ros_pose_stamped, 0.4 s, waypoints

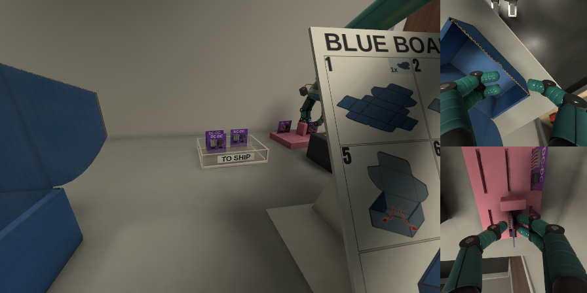R 286 -760 913, 11 -8 -99, 82 -56 14, 16, tips 0 -19 146, 12 14 147, -12 15 147. L 411 138 996, 0 0 -100, -2 100 0, 40, tips 0 29 130, 12 -28 130, -12 -28 130. Base. Head -51 22. Camera 166 -73 1069, 58 -73 -37, -78 -62 0
right_pose: {position: {x: 0.2860, y: -0.7601, z: 0.9132}, orientation: {x: 0.882, y: 0.467, z: 0.032, w: 0.062}}
right_gripper: {position: 0.0165}
right_thumb: {thumb_x: 0.0000, thumb_y: -0.0189, thumb_z: 0.1459}
right_index: {index_x: 0.0115, index_y: 0.0142, index_z: 0.1469}
right_middle: {middle_x: -0.0115, middle_y: 0.0151, middle_z: 0.1466}
left_pose: {position: {x: 0.4108, y: 0.1379, z: 0.9962}, orientation: {x: -0.009, y: 1.000, z: 0.001, w: 0.000}}
left_gripper: {position: 0.0401}
left_thumb: {thumb_x: 0.0000, thumb_y: 0.0292, thumb_z: 0.1299}
left_index: {index_x: 0.0115, index_y: -0.0284, index_z: 0.1300}
left_middle: {middle_x: -0.0115, middle_y: -0.0275, middle_z: 0.1304}
base: {forward: 0.0000, left: 0.0000, turn_left: 0.000}
head: {pan: -0.899, tilt: 0.383}

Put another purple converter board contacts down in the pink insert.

right_pose: {position: {x: 0.2901, y: -0.7504, z: 0.9487}, orientation: {x: 0.882, y: 0.467, z: 0.033, w: 0.062}}
right_gripper: {position: 0.0138}
right_thumb: {thumb_x: 0.0000, thumb_y: -0.0157, thumb_z: 0.1452}
right_index: {index_x: 0.0115, index_y: 0.0143, index_z: 0.1468}
right_middle: {middle_x: -0.0115, middle_y: 0.0158, middle_z: 0.1466}
left_pose: {position: {x: 0.4107, y: 0.1383, z: 0.9965}, orientation: {x: -0.009, y: 1.000, z: 0.001, w: 0.000}}
left_gripper: {position: 0.0398}
left_thumb: {thumb_x: 0.0000, thumb_y: 0.0288, thumb_z: 0.1301}
left_index: {index_x: 0.0115, index_y: -0.0290, index_z: 0.1300}
left_middle: {middle_x: -0.0115, middle_y: -0.0279, middle_z: 0.1299}
base: {forward: 0.0000, left: 0.0002, turn_left: 0.000}
